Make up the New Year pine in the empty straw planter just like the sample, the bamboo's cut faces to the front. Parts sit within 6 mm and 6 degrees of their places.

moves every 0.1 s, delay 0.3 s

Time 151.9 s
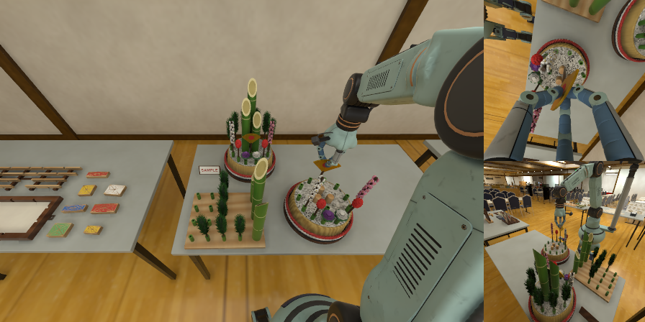C547 R577614357499600500518500598001t500490646i507505645m494505646e556513282

R516525485500494500500
R506520494
R501511499t499513493i493491495m507490494
hold
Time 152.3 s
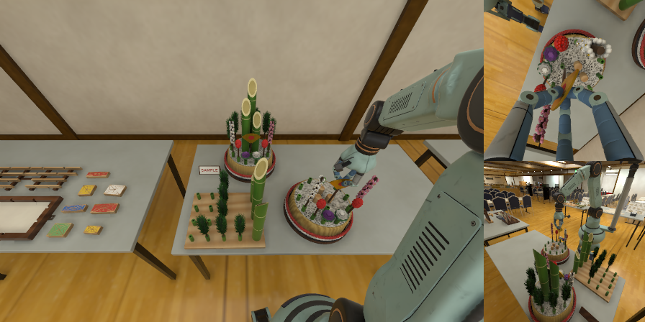C547 R589626347499600500502500600001t500490646i507505645m494505646e560513281

hold
hold
R500501500
R501503500
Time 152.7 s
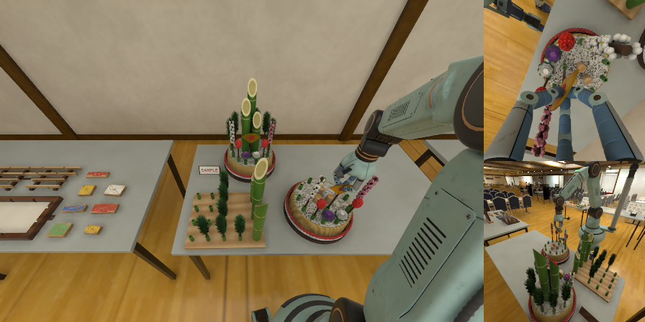C547 R590630346499600500501500600001t500490646i507505645m494505646e562514283

R501505500
R500505501
R500505501
R500506500
R500506500499499500500
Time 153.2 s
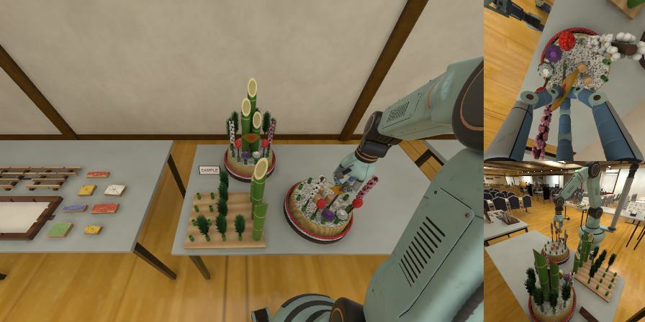C547 R590631346500600500501500600001t500490646i507505645m494505646e562515284

R500505501
R500505502499500500500
R500505501
R500506501499500500500
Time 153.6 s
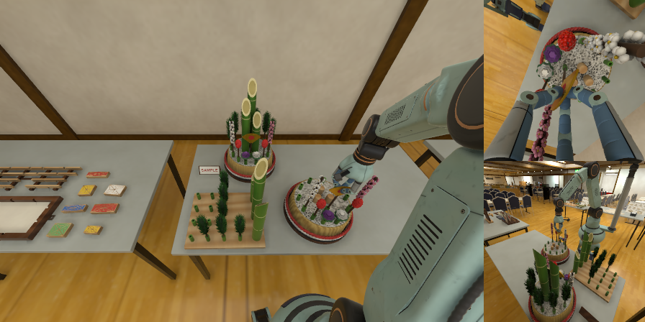C547 R590633346500600500501500600001t500490646i507505645m494505646e563515286

R500506501
R500505501
R500505501
R500505500t499514493i494491495
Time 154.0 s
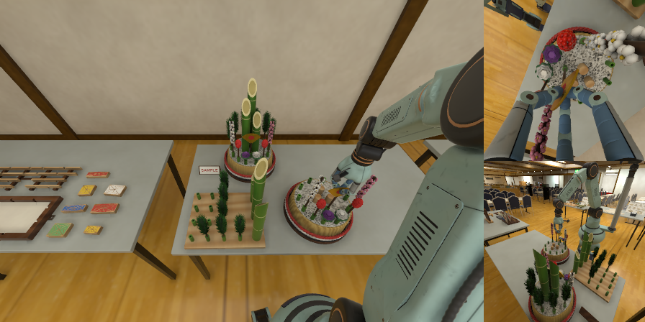C547 R590636347500600498500502600001t500490646i507505645m494505646e564517288

R500505500
R500506500
R500505500
hold
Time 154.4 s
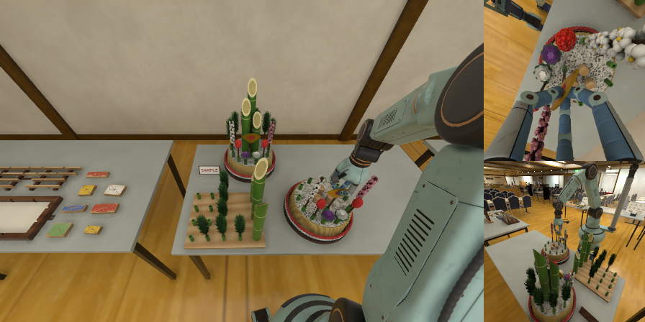C547 R590638347500600498500502600001t500490646i507505645m494505646e564518289

hold
hold
hold
hold
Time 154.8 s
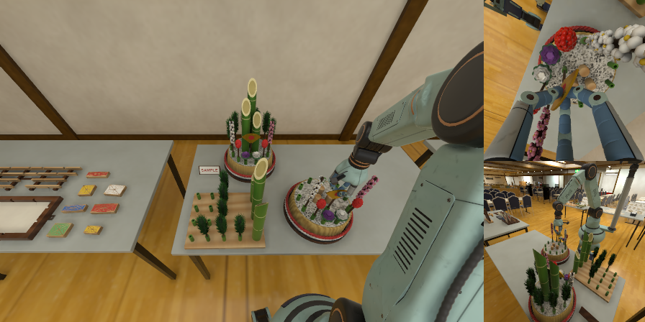C547 R590640347500600498500502600001t500490647i507505645m494505646e564518290

Rt499512493i494493495m506493495
Rt500506497i497496498m503496498
R500500500t500499500i501500500m499500500
Rt500497500i502501500m498501500
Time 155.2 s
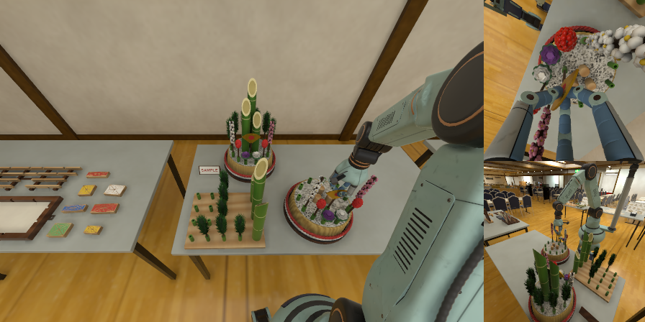C547 R591640347500600498500502600001t500490647i507505645m494505646e564518290

Rt500496500i504502500m496502500
Rt500488500i512507501m487507500
Rt500476499i523512501m476512500
Rt500478500i521512501m477512501
Rm485508500
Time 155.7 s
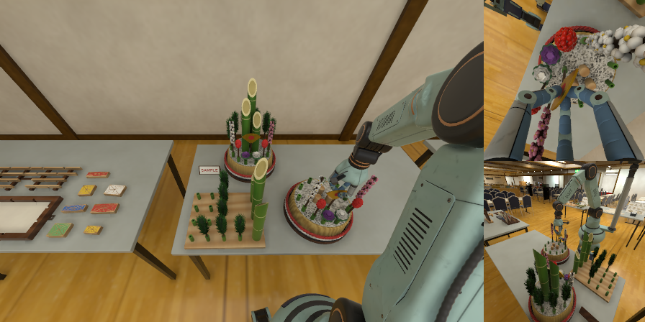C547 R591640347500600498500502600006t500487647i509506645m492506646e564518290

hold
hold
Ri501500500m499500500
hold
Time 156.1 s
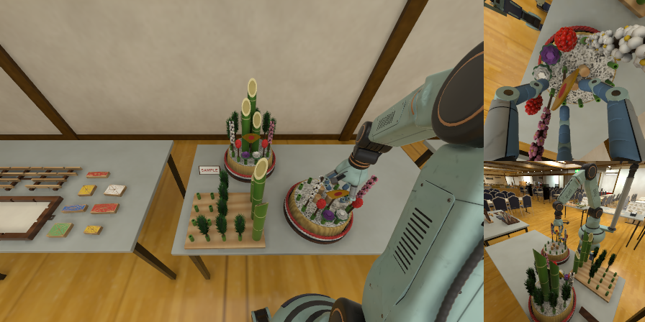C547 R591640347500600498500502600058t500462647i532519647m468519647e564518290

R500494500
R500486500
R500476500
R499468501
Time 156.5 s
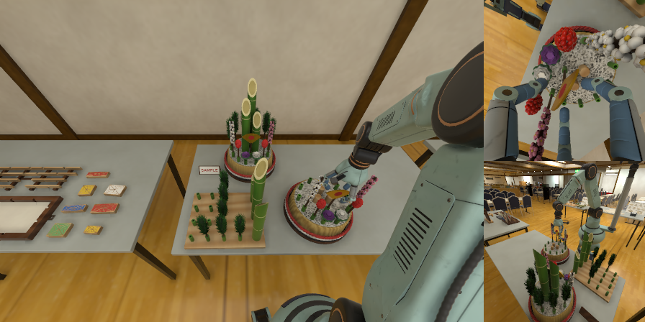C547 R591640347500600498500502600060t500461647i533519647m467519646e564518290

R494464507
R486465514
R476468523499502500500
R468475529499504499500
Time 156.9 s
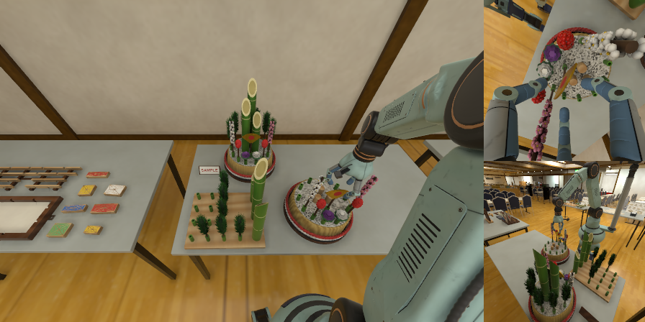C547 R590630347500600498500502600060t500461647i533519647m467519647e562515285

R461482531500507499500
R457487530501511500500
R455491527501514500500
R453495524501516499500
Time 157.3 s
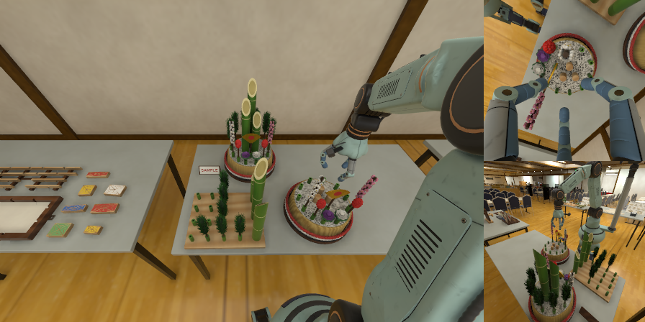C547 R579615358501600498505502600060t500461647i533519647m467519647e557515285

R451499521501517499500
R449501517500518499500
R449504513500518499500
R448506511501518499500
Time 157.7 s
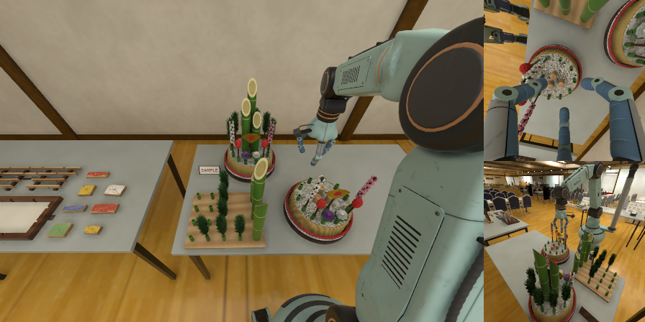C547 R561612368501600498523501597060t500461647i533519647m467519647e553517290

R449507508501516499500
R449509505500515500500
R447510504501513500500
R448511502501510500500
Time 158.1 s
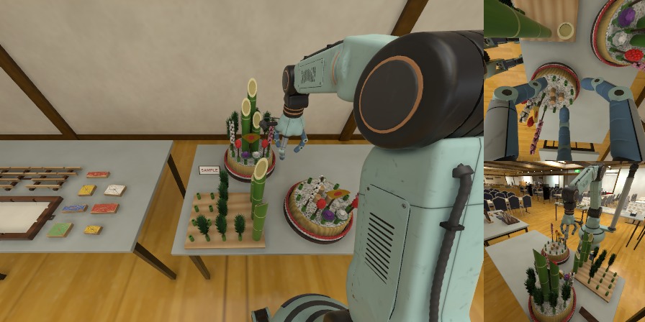C547 R538613375503600498549500587060t500461647i533519647m467519647e545520295

R448513500500506500500
R449515500
R450518499
R451520497
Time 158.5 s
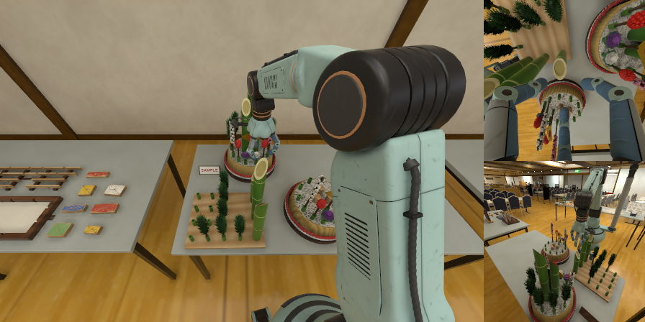C547 R512618377504600497566500575060t500461647i533519647m467519647e533526302

R456523497
R462526497
R475525498
R489522498
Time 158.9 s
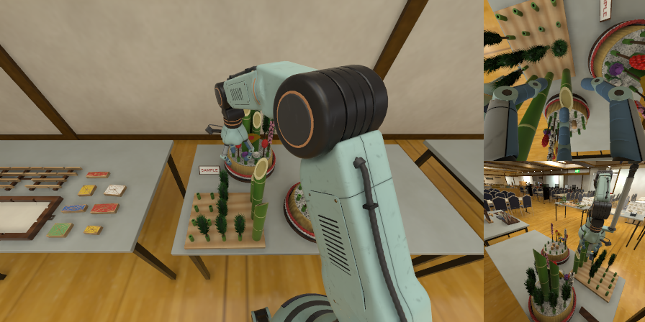C547 R493625376504600497566500575060t500461647i533519647m467519647e525532305

R498514499
R500505500
hold
hold
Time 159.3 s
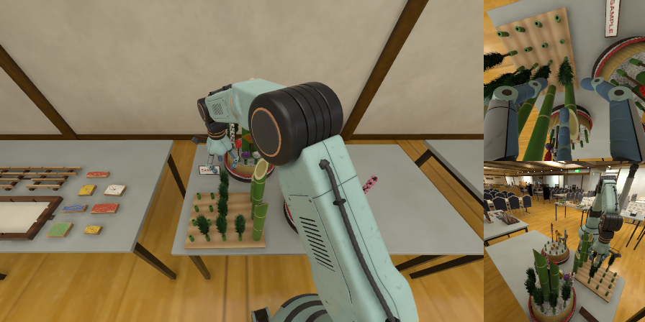C547 R481636375504600497566500575060t500461647i533519647m467519647e518538308

R501506500t500503500i498499500m502499500
R502514501t500506500i495497500m504498500
R501522501m504498500
R500527500t500506500i495497500m504498500
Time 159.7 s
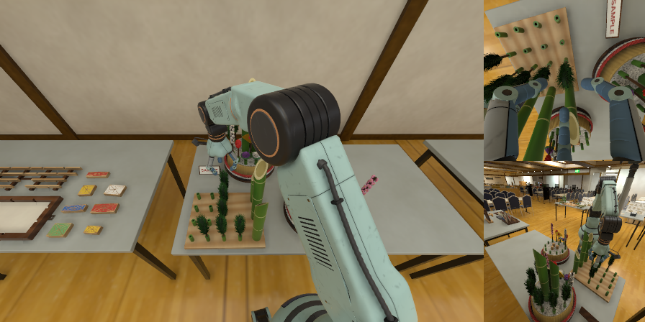C547 R481638375503600497566500575060t500461647i533519647m467519647e518539309

R500524500t500506500i495497500m504497500
R500517500t500506500i495497500m504497500
R500508500t500506500i495497500m504498500
Rt500506500i495497500m504498500
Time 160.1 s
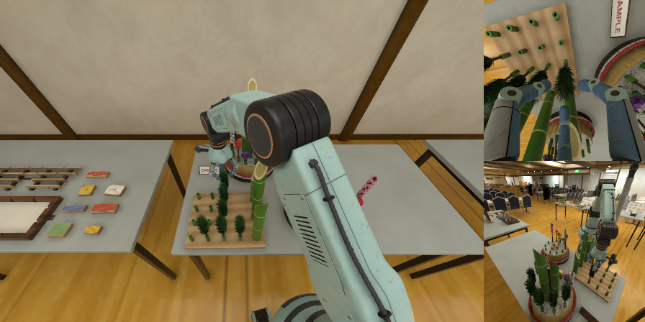C547 R481648375503600497566500575048t500469647i527516647m471517646e517542311

Rt500503500i498499500m504498500
Rt500505498i494496498m506496498
Rt500509496i488493494m512493495
Rt500513494i482490491m517490492
R500498500i483490492
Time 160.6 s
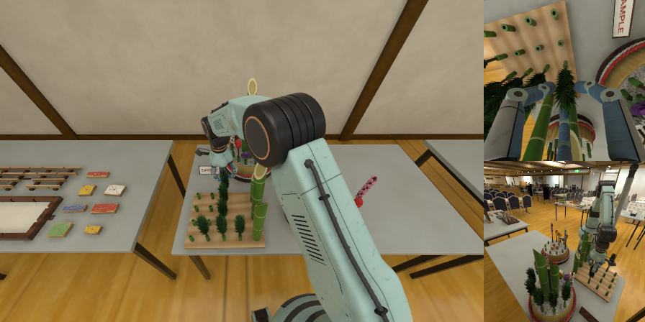C547 R481651375503600497566500575037t500475647i523513647m475514647e516544312

R500491500m515491493
R500483500
R500475500
R502470501
R509469505m514494494
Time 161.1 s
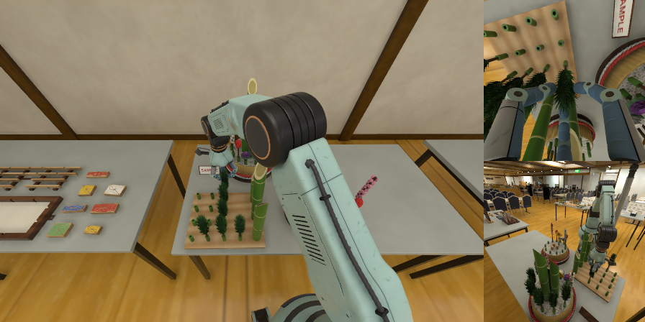C547 R481649375503600497566500575033t500477646i521513646m477513646e516543312

R518471511
R530473517
R540476520
R546480519
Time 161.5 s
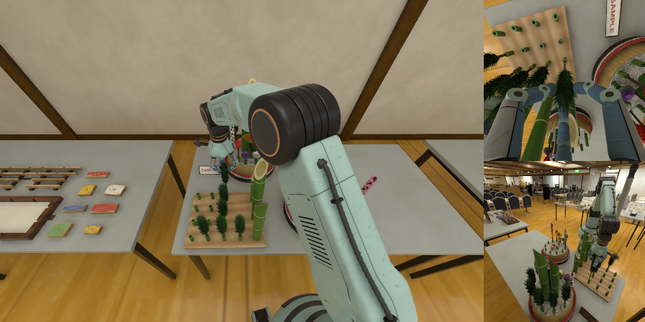C547 R483637376503600497566500575032t500477646i521512646m478511645e519538309

R549481517m514495495
R549484514
R551487511
R553489508500500500500
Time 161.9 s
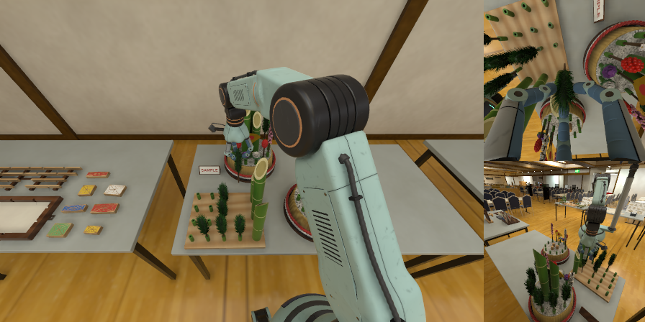C547 R499626384503600497566500575031t500478646i521512646m478512645e527535310

R553490505
R553491503i485490493m514495495
R553492502
R553494500
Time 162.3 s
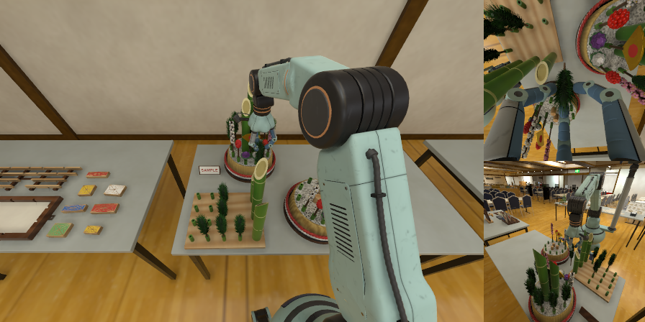C547 R525620389502600497566500575031t500478646i521512646m478512645e540532309

R554495498
R555495497
R554495496
R553497495500500500500
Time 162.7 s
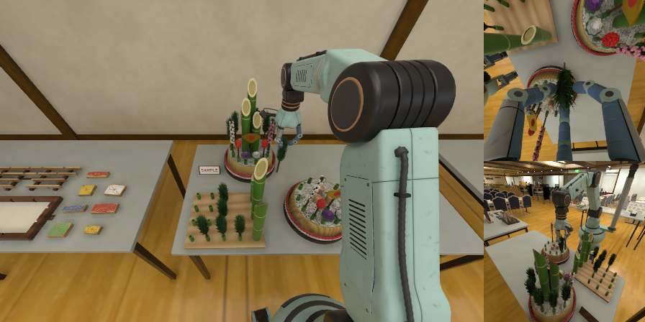C547 R545617390502600497566500575031t500478646i522511646m479513645e547530308

R553499495
R554500494i484491492m513494494
R553501494
R548504494
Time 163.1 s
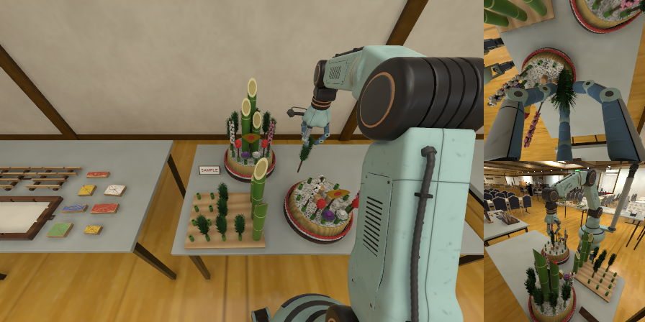C547 R569615388502600498566500575031t500478646i522511646m479513645e557529307

R540508494
R524512496
R510514499
R503510500
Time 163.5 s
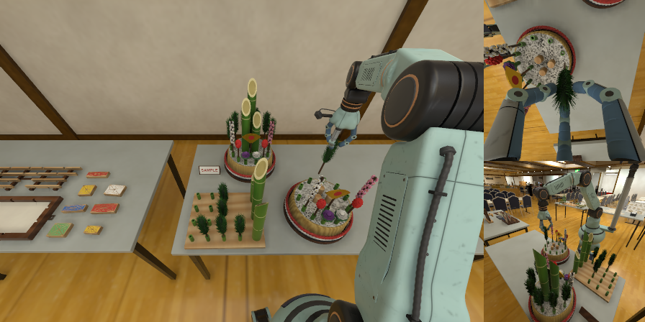C547 R592615385502600498566500575031t500478646i522511646m479513645e566530307

Ri483492492m512494495
hold
hold
R499500501
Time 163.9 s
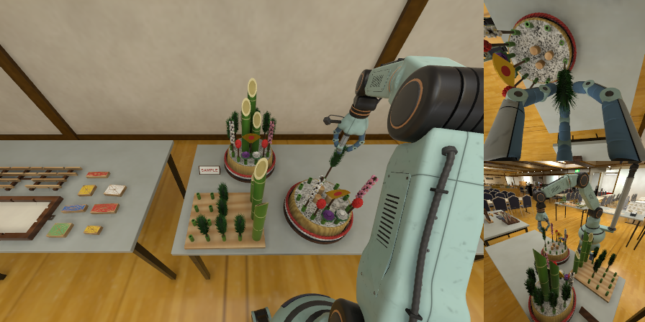C547 R599620384503600498566500575031t500478646i522511646m479513645e569532308

R499502502
R499504502
R499505501
R499505500
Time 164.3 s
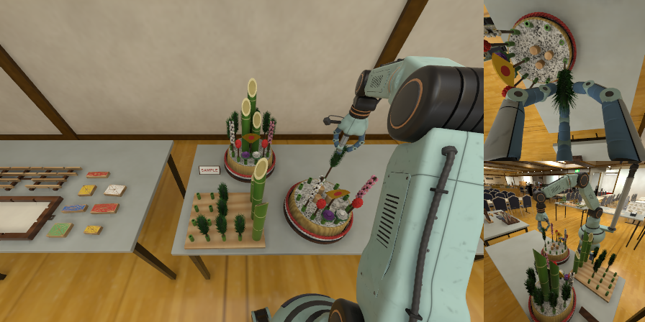C547 R599621384503600498566500575031t500478646i521512646m479512645e569532308

R500506499
R500506499
R500505499501500500500
R499505499
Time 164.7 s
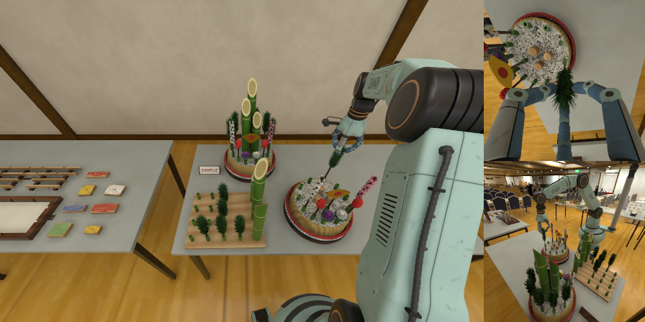C547 R599623385503600498566500575031t500478646i521512646m479512645e569533309

R499505499501500500500
R499506499501500499500
R500505499
R499505499
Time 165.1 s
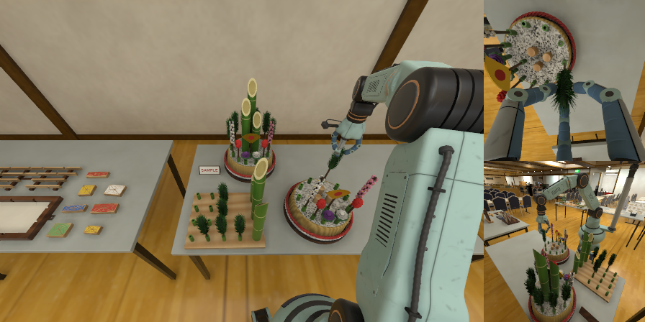C547 R599625384503600498566499575031t500478646i521512646m479512645e569532309

R499506499
R500506500
R500505500
R500505500
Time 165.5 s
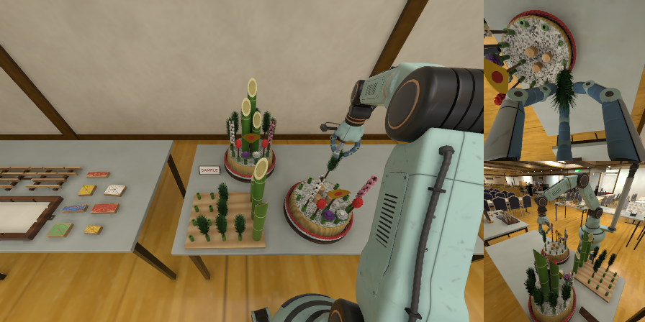C547 R598628384504600499566498575031t500478646i521512646m479512645e569532309

R500505500
hold
hold
hold
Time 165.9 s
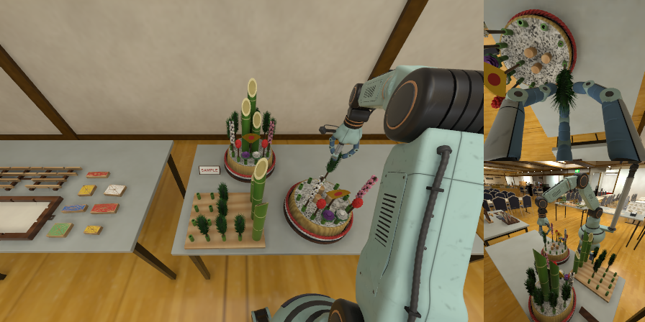C547 R598630384504600499566498575031t500478646i521512646m479512645e569533309

hold
hold
hold
Rt501508497i486493494m510495496
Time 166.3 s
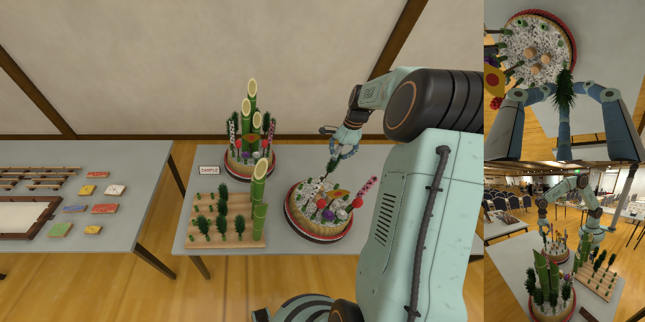C547 R598631384504600499566498575031t500478646i521512646m479512645e569533309

Rt500503499i495497498m504498499
Rt500499500i501500500m499500500
Rt500497500i503501500m498502500
R500500500t500495500i504502500m496502500
Rt500486500i511507500m489507500
hold
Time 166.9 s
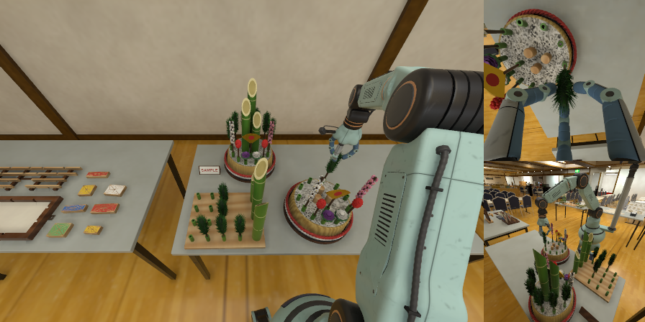C547 R598630384504600499566498575033t500477646i522512646m477513646e569533309

Ri507504500m494504500
hold
hold
R500499500
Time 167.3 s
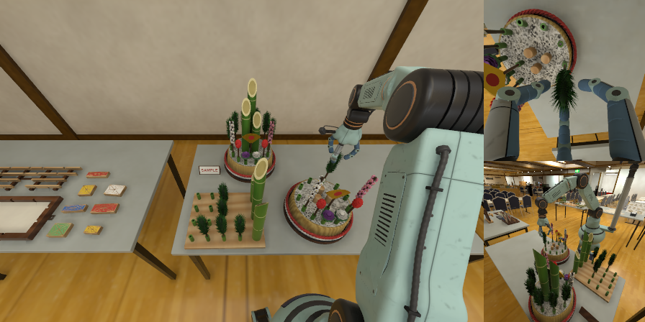C547 R598630384504600499566498575058t500463646i532518646m468519646e569533309

R500492500t500500501m500500501
R500484500
R500474500
R500467500
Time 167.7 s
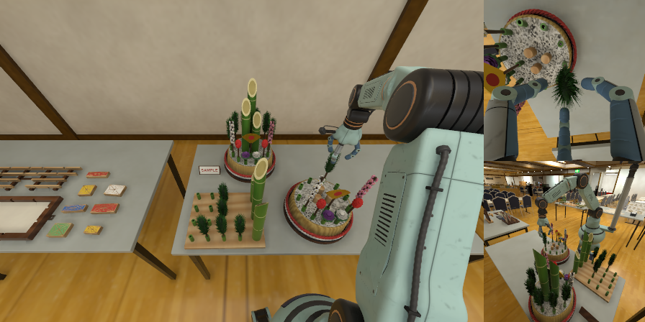C547 R598630384504600499566498575060t500462646i534519646m467519646e569533309

R496470500
R490475501
R476484503
R461490504
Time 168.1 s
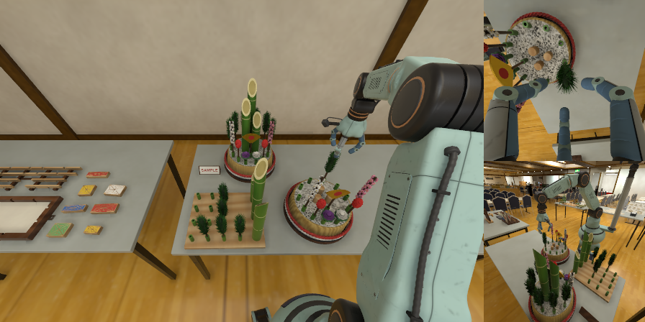C547 R598620384504600500566498575061t500462647i534519646m467519647e568530306

R452496504
R449498504
R447501503500497500500
R448502502500493501500
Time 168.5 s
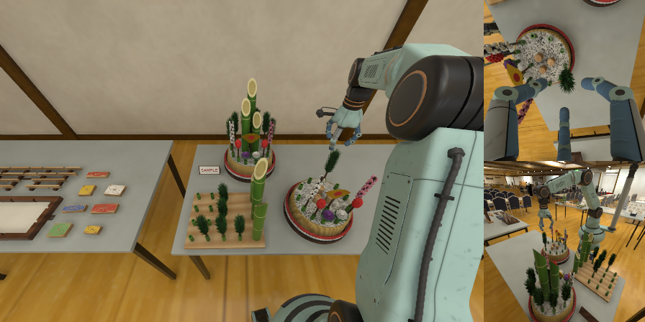C547 R588612385504600499566498575061t500462647i534519646m467519647e563527304

R448502501500488501500
R447503500500484501500
R447504498500480501500
R448505497500477501500
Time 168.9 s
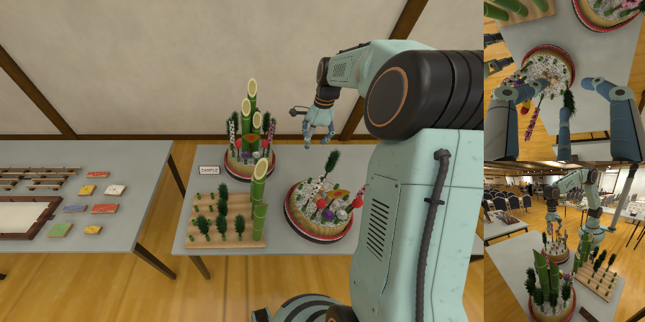C547 R565612386504600500562498578060t500462647i534519646m467519647e554526303

R449506496500476501500
R448507494500474502500
R449507491500474502500
R449508489499473501500
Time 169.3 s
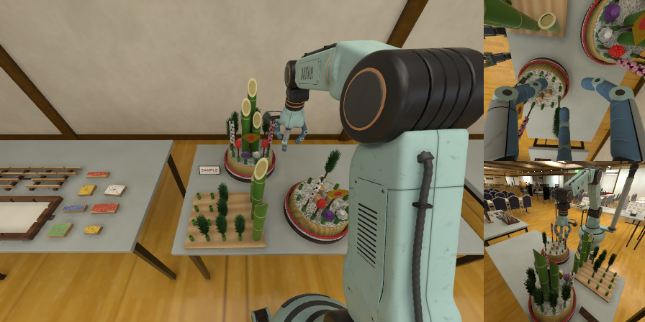C547 R542613386504600501537498593060t500462647i534519646m467519647e546525303

R450509485499472501500
R451511482499472501500
R454512479500474501500
R455513475499475501500
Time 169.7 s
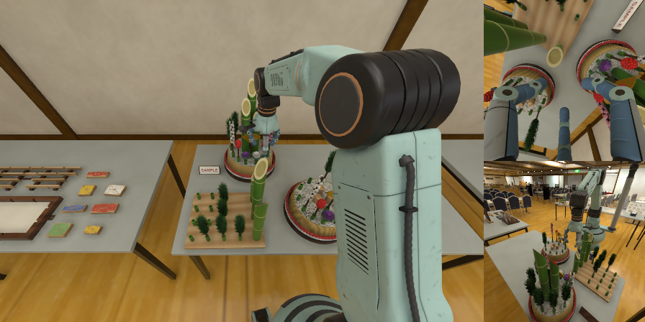C547 R519617382502600501498499600060t500462647i534519646m467519647e537526302

R458515472499477501500
R462518470499480501500
R468520471500483501500
R474522473500486501500
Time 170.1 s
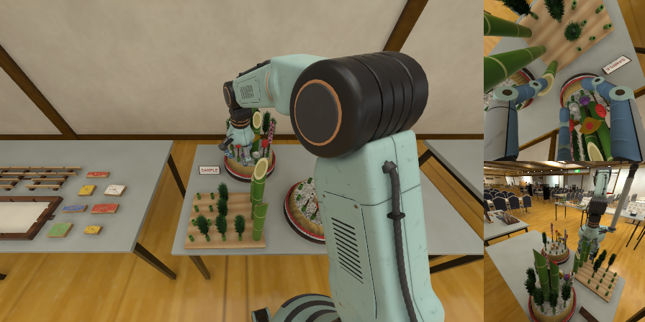C547 R497622373501600501457500591060t500462647i534519646m467519647e529526299

R485521483499492501500
R494519493499496501500
R499512498
R500504500500500500500
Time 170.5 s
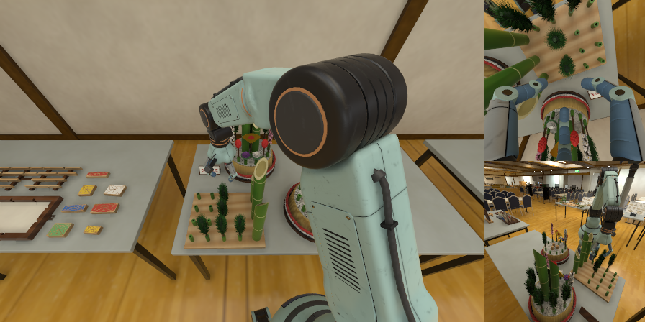C547 R483631360500600501435500576060t500462647i534519646m467519647e523526296

hold
hold
R500507501t500506500i496498501m505497500
R500515502
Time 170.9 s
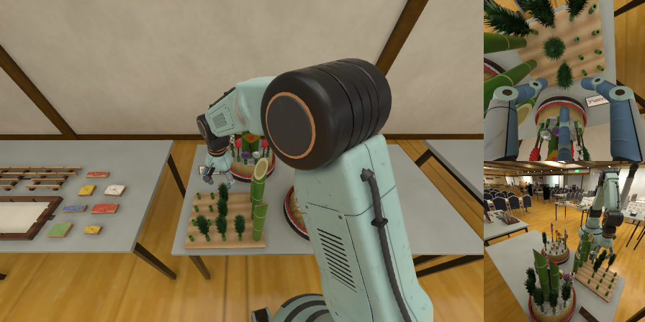C547 R481636358500600500432500574060t500462647i534519646m467519647e522527297

R500524502t500506500i496498500m505497500
R500529500t500506500i495497500m505497500
R500526500t500506500i495497500m505497500
R500518500t500506500i495497500m505497500
